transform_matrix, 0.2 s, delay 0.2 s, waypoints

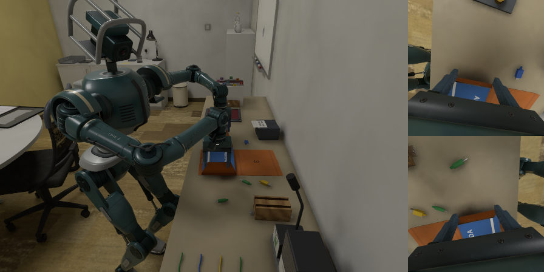R 455 48 876, -1 1 -100, -92 -38 1, 81. L 343 360 870, 1 -1 -100, 92 39 0, 80. Base. Camera 762 -697 1435, -39 79 -47, 90 43 -2
right matrix: 0.383 -0.924 -0.014 0.455 -0.924 -0.383 0.007 0.048 -0.012 0.010 -1.000 0.876; gripper: 0.081
left matrix: -0.387 0.922 0.007 0.343 0.922 0.387 -0.008 0.360 -0.010 0.003 -1.000 0.870; gripper: 0.080
base: 0.000 0.000 0.000

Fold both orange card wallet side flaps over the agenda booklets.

right matrix: 0.393 -0.917 -0.075 0.456 -0.903 -0.400 0.158 0.051 -0.175 0.005 -0.985 0.875; gripper: 0.064
left matrix: -0.398 0.915 0.067 0.344 0.901 0.403 -0.159 0.356 -0.173 -0.002 -0.985 0.868; gripper: 0.064
